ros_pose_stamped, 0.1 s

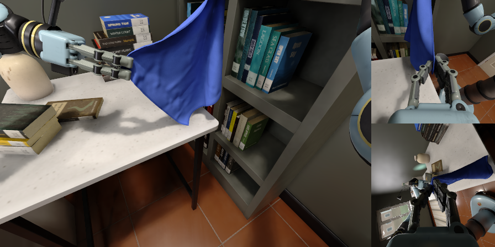R 559 54 1088, 4 86 -51, 13 -51 -85, 3. L 443 221 959, 24 -92 -32, -92 -32 23, 3. Head 15 42. Camera 155 22 1100, 72 19 -67, 26 -97 0
right_pose: {position: {x: 0.5587, y: 0.0541, z: 1.0878}, orientation: {x: -0.868, y: -0.048, z: -0.049, w: 0.493}}
right_gripper: {position: 0.0025}
left_pose: {position: {x: 0.4427, y: 0.2215, z: 0.9590}, orientation: {x: 0.698, y: -0.414, z: 0.415, w: 0.410}}
left_gripper: {position: 0.0026}
head: {pan: 0.262, tilt: 0.732}

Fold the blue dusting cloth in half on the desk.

right_pose: {position: {x: 0.5503, y: 0.0488, z: 1.0773}, orientation: {x: -0.866, y: -0.040, z: -0.047, w: 0.497}}
right_gripper: {position: 0.0000}
left_pose: {position: {x: 0.4260, y: 0.2274, z: 0.9745}, orientation: {x: 0.727, y: -0.424, z: 0.368, w: 0.396}}
left_gripper: {position: 0.0000}
